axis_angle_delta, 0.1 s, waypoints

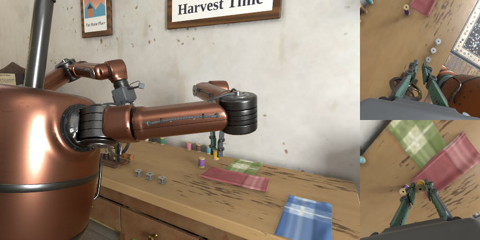R 625 -380 92, 4 -1 -100, -42 -91 -1, 29. L 442 -79 184, 9 -32 -94, -97 -26 0, 16. Camera -314 -763 407, 84 51 -18, 52 -85 2

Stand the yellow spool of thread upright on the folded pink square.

right position: -2.9 -10.6 -4.0; rotation: -0.43 0.43 0.79 1.1; gripper: 1.9
left position: 0.0 -0.1 0.0; rotation: 0.38 0.21 -0.90 0.6
